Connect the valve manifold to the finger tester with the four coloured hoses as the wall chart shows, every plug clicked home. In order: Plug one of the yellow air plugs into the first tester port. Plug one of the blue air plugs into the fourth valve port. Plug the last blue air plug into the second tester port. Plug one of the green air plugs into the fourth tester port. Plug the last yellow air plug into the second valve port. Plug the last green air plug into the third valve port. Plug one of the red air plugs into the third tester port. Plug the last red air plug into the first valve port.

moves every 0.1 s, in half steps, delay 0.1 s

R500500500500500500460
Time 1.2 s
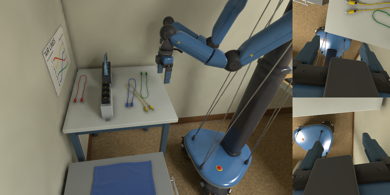C538 R541644565500600500473500596094e611608536 L527625454500600500473500596094e602589437

R501502490500500500460
R504504476500500500460
R510508453
R515514431500500500460
R515518413500500500460
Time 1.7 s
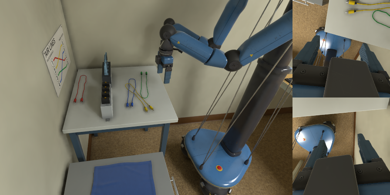C538 R542645557500600500473500596065e614609534 L527625454500600500473500596094e602589437

R517518404
R518518402
R519520404
R517520406
R515518411
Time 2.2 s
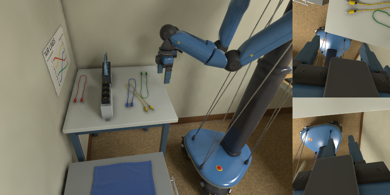C538 R546651531500600501473499596033e623611528 L527625454500600500473500596094e602589437

R514514425
R510510449
R504506472
R501502490
hold
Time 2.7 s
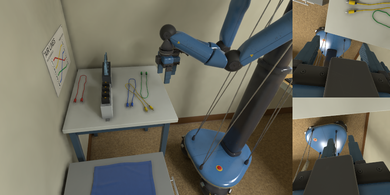C538 R549654516500600501473499596033e627611527 L527625454500600500473500596094e602589437

hold
hold
B502498499
B506493498
B511486497
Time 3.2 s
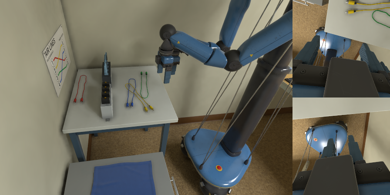C538 R549654517500600500473500596033e626611527 L527625454500600500473500596094e602589437

B517480495
B522474492
B526468491
B529464490
B531461489
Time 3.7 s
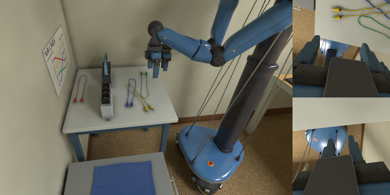C538 R535654530500600500476500597033e615611537 L512625468500600500476500597094e588589448

B533460489
B534459489
B533459489
B531461489
B530464490
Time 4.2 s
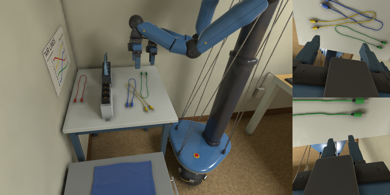C538 R514654553500600500480500598033e594611556 L488625492500600500480500598094e564589468

B527468491
B522472492
B517478494
L506496497 B512485496
B507492498
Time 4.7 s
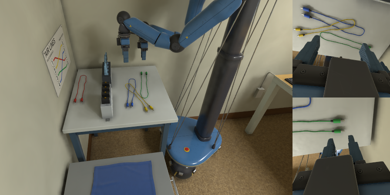C538 R500654568500600500483500599033e579611571 L472625508500600500483500598094e546589483

hold
hold
hold
hold
hold
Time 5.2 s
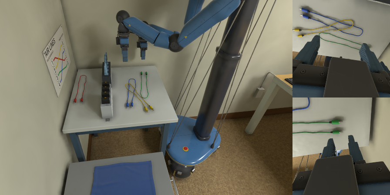C538 R499654569500600500483500599033e577611573 L471625509500600500483500599094e544589485

hold
R501502486500492500500 L496502487500500500460
R506504464498480502500 L494502467500500500460
R509510437499466504500 L489504439500500500460
R511514413499454506500 L485506417
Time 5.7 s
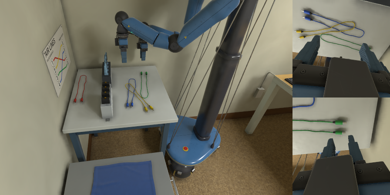C538 R499655565499600499473500596033e578611572 L470626505500600500483500599094e543589484

R512516400497446507500 L481510406
R512516396495442507500 L479510404500500500460
R512518396493442505500 L479510406500500500464
R513518394493442505500 L480508414
R513516394493440505500 L486504435
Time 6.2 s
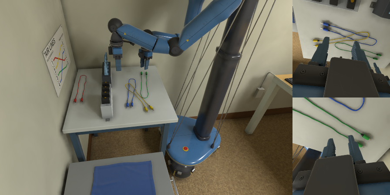C538 R502660537495600495429500570033e579611572 L464628480500600501483499599054e541590473

R515516394491440504500 L492502459498500500500
R515516394491442504500 L496502480
R515516394491442504500
R515516394490442502500
R515516394492442499500
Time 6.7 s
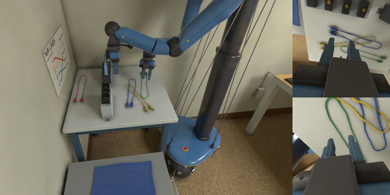C538 R507664508496599485402500521033e573610567 L462629472500600500483500599033e540589469

R515516392492440499500
R515516394490440500500
R516516396489442498500
R516518399491446497500
R514524410494456499500
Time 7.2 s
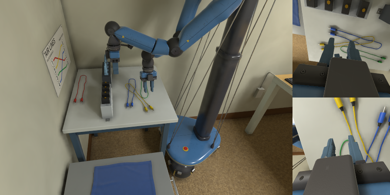C538 R511670479508597479406500467033e561606552 L462629472500600500483500599033e540589469

R513530425496466499500
R507528448496480499500
R503520471498490498500
R502510487
R499502496498500500500
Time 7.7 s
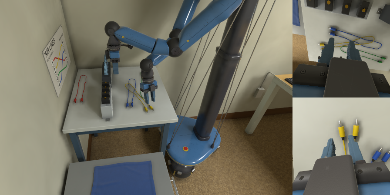C538 R513677464514597479416501446033e553599538 L462629472500600500483500599033e540589469

hold
hold
R500508498500500500489
R501520496
R503530493
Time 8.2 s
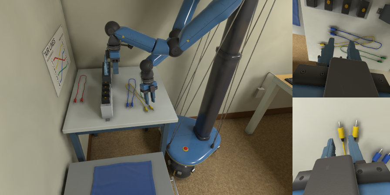C538 R513678464514597478416500446032e553598537 L462629472500600500483500599033e540589469

R504534491
R503526493
R501514496
R502506500
hold
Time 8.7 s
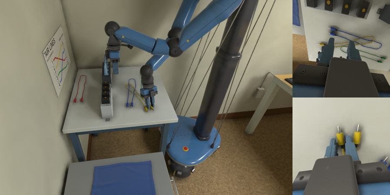C538 R514685462514597478416500446022e550596533 L462629472500600500483500599033e540589469

hold
R500500500500500502478
hold
hold
hold
hold
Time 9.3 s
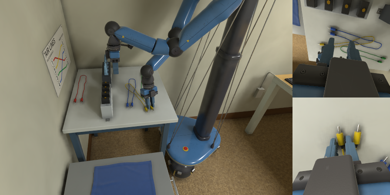C538 R514685462513597478416500446019e551596533 L462629472500600500483500599033e540589469

hold
hold
hold
R498488500500502500500
R497474505500508500500 L498500502
R488464514500518500500
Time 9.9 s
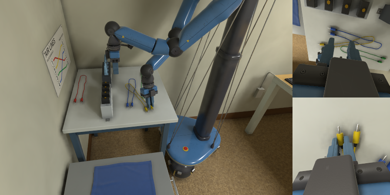C538 R513683462513597478415499448013e551596533 L462629472500600500483500599033e540589469

R478458526500530500500
R463464543500544500500
R452476558500554498500
R444482563500558498500
R443484565500560500500
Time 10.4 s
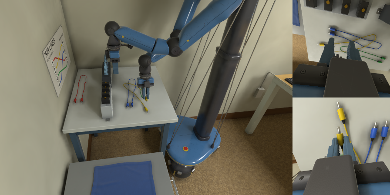C538 R504674473505597474401500483013e555602544 L462629472500600500483500599033e540589469

R443486567500560502500
R443488567500560500500 L502500500500498500500
R441496568500560500500 L504508499500492502500
R441504568502560500500 L506522499499482504500
R443506567502560500500 L510540500497466507500
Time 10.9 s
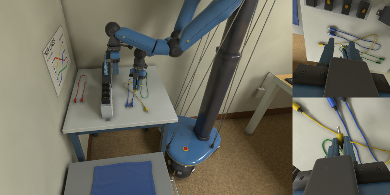C538 R489672492490597476408500540013e557606554 L463630472499600500479500598033e541589469

R443508569500560502500 L516552499496452509500
R444510571500560502500 L518560497496446509500
R444510571500560500500 L520564496494444511500
R444508569500560500500 L520566496492442510500
R444508569502558502500 L520566496492442510500
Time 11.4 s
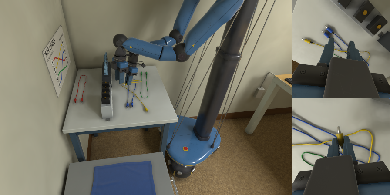C538 R474674509480597484440501580014e555606558 L466644472493600494441501580033e550596470

R444508561502554502500 L522566496491442508500
R448508550500546500500 L523566494489440508500
R450506529500530500500 L521564494489440506500
R455506512500514500500 L524564496489442504500
R468502502 L522560496489444504500
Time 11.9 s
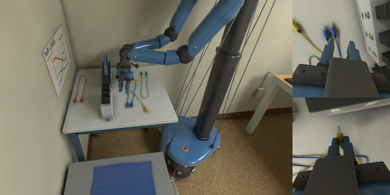C538 R458677524475597495482500598014e546603558 L473665470494598479405501531033e555599472

R481500497 L522556498489448504500
R491500497500500502500 L518542499492462501500
L512526498496476501500
L506512499498488500500
hold
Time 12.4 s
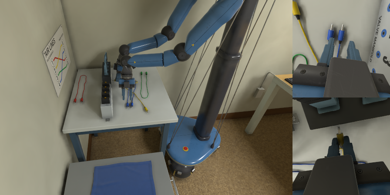C538 R454677524474596495483500599014e541600556 L477677469502596471400500495033e552597474

hold
R498498498
R493498495
R487498496
R485500497
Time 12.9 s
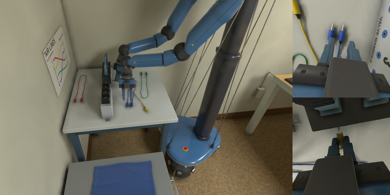C538 R453677523474596495483500599014e540599556 L477677469502596470400500494033e552597474

R483500497
R481498495
R477498496500500500500
R475498494
R473500495
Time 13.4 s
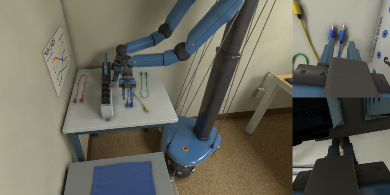C538 R450677523475597496483500599014e535596554 L478676470502596470400500494033e552597474

R473500495
R483500497
R491500498
R498500498
R502498500
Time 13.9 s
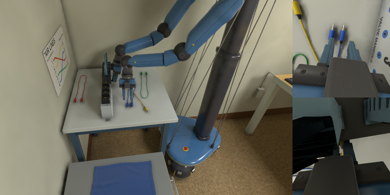C538 R449677522476597496483500599014e533595553 L478677469502596470400500494033e552597474

R502498500
R502498500
hold
hold
R500498500500500500519 L500508498500500500489
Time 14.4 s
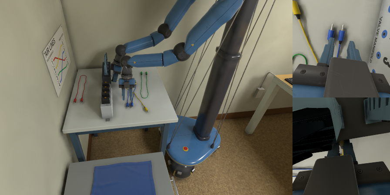C538 R449677522475597496483500599013e535596554 L477677469502596470400500494033e552597474

R500498498 L499520494
L501530492500498500500
R500500500 L500536490
L499528492
L499514496
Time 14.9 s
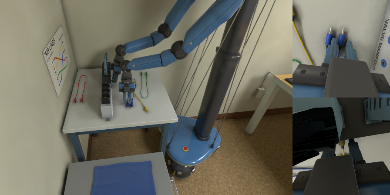C538 R449677522475597496483500599032e535596554 L477683468503595470400501493022e548595474

L502504498
hold
hold
L500500500500500502478
hold
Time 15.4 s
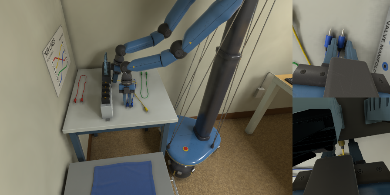C538 R449677522475597496483500599032e535596554 L477685467502596470400500493022e547594474

L500500500500500500500
hold
hold
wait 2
R504490501 L500486500500506500500
R511480502 L498470502500512500500
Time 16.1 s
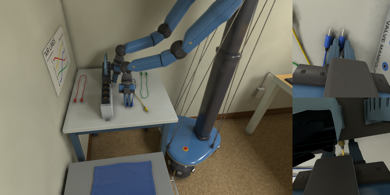C538 R449677522475597496483500599032e535596554 L477685467502596471400500493014e547594474

R523468504 L499454504500524500500
R533460504 L497442507500534500500
R543462502 L493450518500546500500
R547472502 L489466528498554500500
R539484501 L484484537498560498500
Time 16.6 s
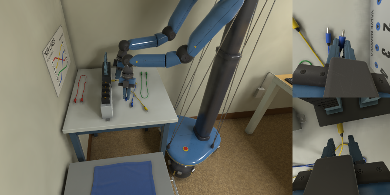C538 R456668523474597496483500599032e544601557 L476673469494596472402499520014e557600473

R524492500 L484494544500562498500
R512496500 L482496546500564500500
L484496546500564502500
L483500542502564500500
R500500500 L484506535502564500500
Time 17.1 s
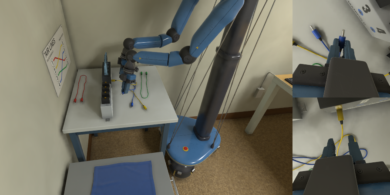C538 R462666523475597496483500599032e550604559 L471671481479595479430500572014e561602475

L480514524500562500500
L478524512500556500500
L470524503500544500500
L467520498500528500500
L471510495500514500500
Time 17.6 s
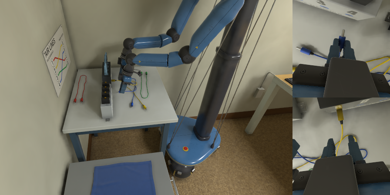C538 R462666523475597496483500599032e550604558 L466675486472596493477501597014e558601475

L481504497
L491500497
hold
hold
hold
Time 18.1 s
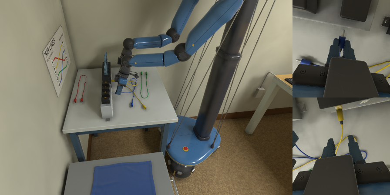C538 R462666523475597496483500599032e550604558 L461677486471596494483501599014e553598475

hold
hold
L498500498502500502500
L493500497
L489500498
L486498499
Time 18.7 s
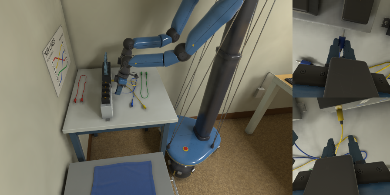C538 R462666523475597496483500599032e550604558 L460677485471595495483499599014e553598475

L481498497
L479498496
L477500496
L477500496
L475500496
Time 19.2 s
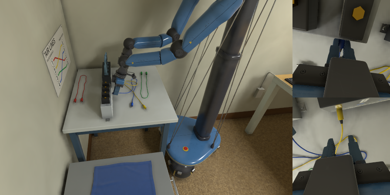C538 R462666523474597496483500599032e550604558 L457677485472596495483500599014e547594475

L473498495
L477498496
L486498499
L498498500
L504498501
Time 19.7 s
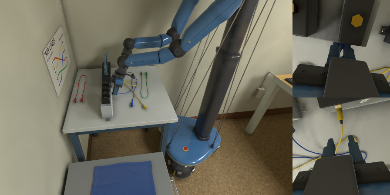C538 R462666523475597496483500599032e550604559 L455677484472596495483500599014e545593475

L504498501
hold
hold
hold
L502498502500500500520
R500500500 L500498502
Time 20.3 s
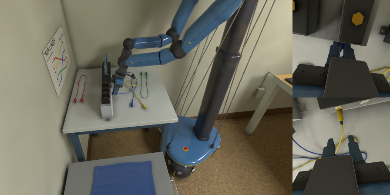C538 R462666523475597496483500599032e550604558 L455677484470595495483499599014e547594475

hold
hold
hold
L502498500
L506490501
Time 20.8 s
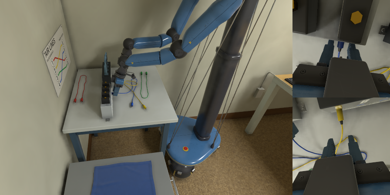C538 R462666523475597496483500599032e550604558 L455677485470595495483499599034e547594475

L514478499
L528466495
R502498498500498500500 L540460487
R508500486500492500500 L551470468
R515502471500482502500 L556482451
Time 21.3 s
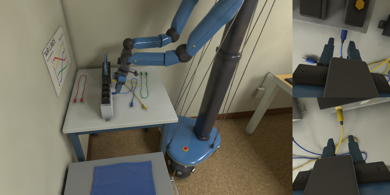C538 R462666523475597496483500598032e549604558 L461670483470595495483499599034e556600473

R525506447500466502500 L558492441
R533508425498450502500 L560496436
R537508414498444502500 L562498436
R542508409498442500500 L560496436
R542508407498440500500 L560496438
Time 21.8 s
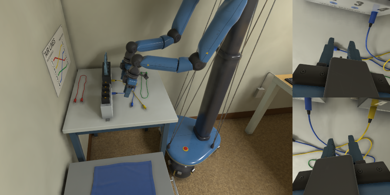C538 R469668507476596486449500586032e551604555 L477667468470595496483499599034e574607467

R542508409498440502500 L560498438
R543510411498442502500 L558498441
R543514413498444500500 L553496444
R537518422498454500500 L539498458
R531526435498466500500 L524500473
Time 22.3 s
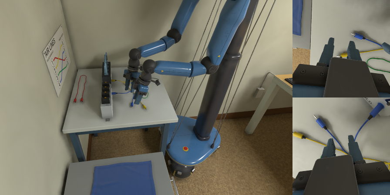C538 R481671482486596475411499546032e549601547 L493666451470595496483499599034e589610465

R522526455498480498500 L512500488498500498500
R511518474498490498500
R504508489
R502502500500500500500
L500498500
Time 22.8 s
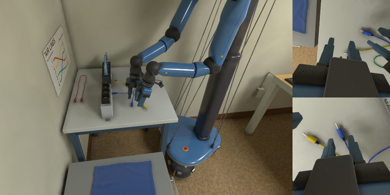C538 R486677471492596472404500529032e546597540 L496666448471596495483500599034e592610465

hold
hold
hold
R499510496500502500497
R499522492
